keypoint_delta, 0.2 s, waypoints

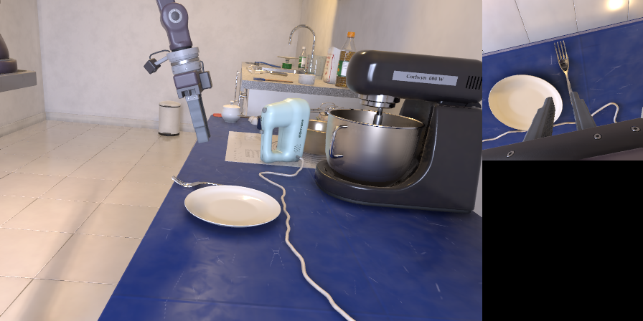R -68 201 812, 29 96 -1, 0 1 100, 29. Camera 1073, 3 30 95, 100 -9 0

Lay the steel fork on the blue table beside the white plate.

R516531513512497500512496500
